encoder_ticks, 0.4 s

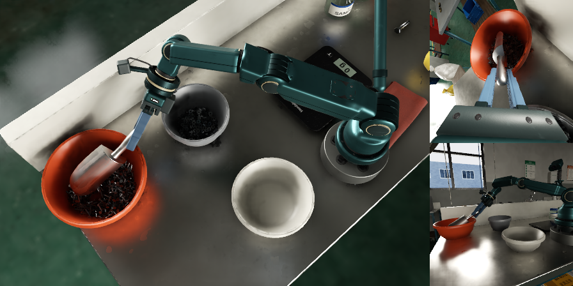R joints 7 64 27 42 68 165, 501 53 113, 43 57 -69, 13 -80 -58, 22. Camera 263 419 936, 7 -41 -91, -100 -9 -3
2130,2777,2360,2530,2821,3924,22

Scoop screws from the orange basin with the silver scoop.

2122,2773,2366,2502,2813,3942,0
